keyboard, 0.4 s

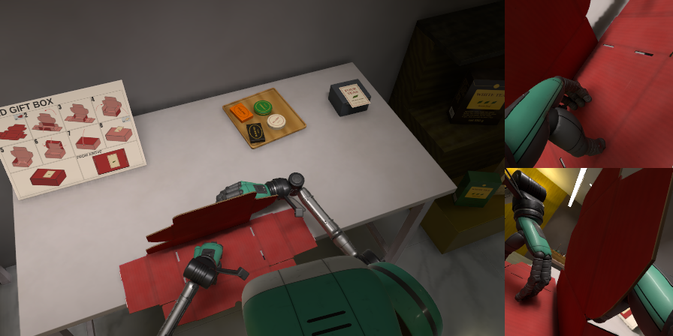R -58 1076 678, -77 56 -32, -53 -83 -17, 54, tips 14 13 125, 21 82 126, 4 82 125, -12 82 122, -28 84 110. L -90 1157 544, 0 100 1, -7 1 -100, 63, tips 14 -7 124, 21 -85 125, 4 -85 124, -12 -86 122, -28 -89 109. Base. Camera 1174, 1 78 62, 100 -1 0

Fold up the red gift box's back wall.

R> a12 r3 w30 k12 l5 thumb 1 -1 0 L> x1
